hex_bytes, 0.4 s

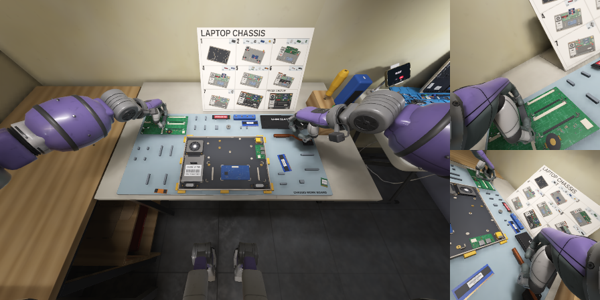R 250 428 309, 0 100 0, -50 0 87, 5, tips 17 33 106, 18 62 108, 7 43 74, -10 40 66. L -254 493 431, 14 99 3, 0 3 -100, 17, tips 17 -25 107, 17 -69 107, 6 -44 64, -10 -42 57. Base. Head 0 60. Camera 511, 0 87 50, 100 0 0

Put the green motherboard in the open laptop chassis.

800800800800800800F4380080080080080080080080080080080080081A7F674F800800800FB77EF85682A7EA7A38418007F37F58007F37F3800800800800800
